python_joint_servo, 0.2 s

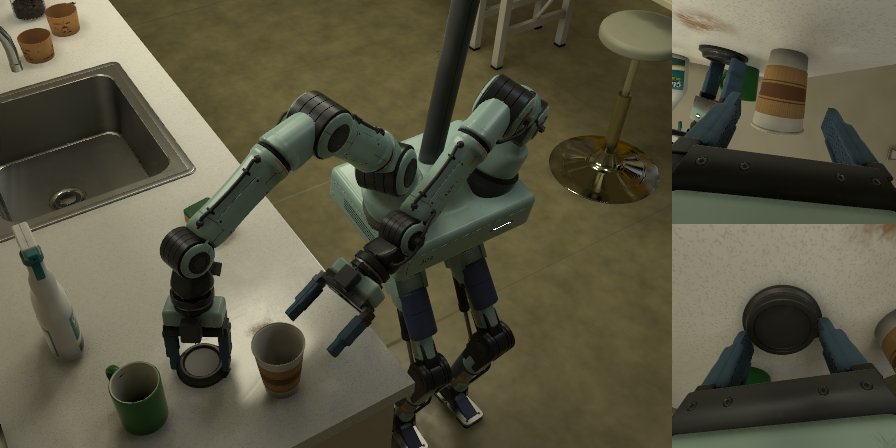R joints 57 16 -18 78 15 59 -46, 139 -674 25, 14 -10 -98, 55 84 0, 76. L joints -64 61 2 76 -34 -8 13, 223 -499 82, 19 -90 -39, 98 21 0, 94. Torso joints 289. Camera 935 -874 1088, -62 37 -69, 51 86 -1
right.servo_j([0.993, 0.272, -0.306, 1.359, 0.260, 1.022, -0.811])
right.gripper.move(0.076)
left.servo_j([-1.116, 1.058, 0.028, 1.329, -0.588, -0.133, 0.227])
left.gripper.move(0.094)
torso.move(0.289)

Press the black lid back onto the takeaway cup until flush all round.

right.servo_j([0.989, 0.255, -0.309, 1.334, 0.250, 1.061, -0.799])
right.gripper.move(0.071)
left.servo_j([-1.116, 1.057, 0.028, 1.330, -0.588, -0.134, 0.227])
